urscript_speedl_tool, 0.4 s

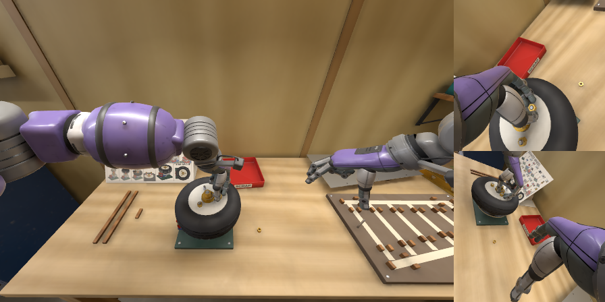R 266 290 252, 0 100 0, -71 0 71, 96, tips 15 -12 123, 23 106 124, 6 106 125, -10 40 66. L -22 364 302, -8 97 -24, -30 -26 -92, 16, tips 15 -31 124, 24 -62 125, 6 -63 125, -10 -40 66. Base. Head 0 34. Camera 1360, 0 56 83, 100 0 0

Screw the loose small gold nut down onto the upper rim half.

speedl(in_tool([0.000, 0.000, 0.000, 0.00, 0.00, 0.00]), a=5) # right
rq_move(0) # right
set_thumb([0.000, 0.000, 0.000]) # right
set_index([0.000, 0.000, 0.000]) # right
set_middle([0.000, 0.000, 0.000]) # right
set_ring([0.000, 0.000, 0.000]) # right
speedl(in_tool([0.000, 0.000, 0.001, 0.00, 0.09, -0.31]), a=5) # left
rq_move(209) # left
set_thumb([0.001, 0.002, 0.002]) # left
set_index([0.000, 0.000, 0.000]) # left
set_middle([0.000, 0.000, 0.000]) # left
set_ring([0.000, 0.000, 0.000]) # left
set_base([0.000, 0.000, 0.000])
set_head([0.00, 0.00])
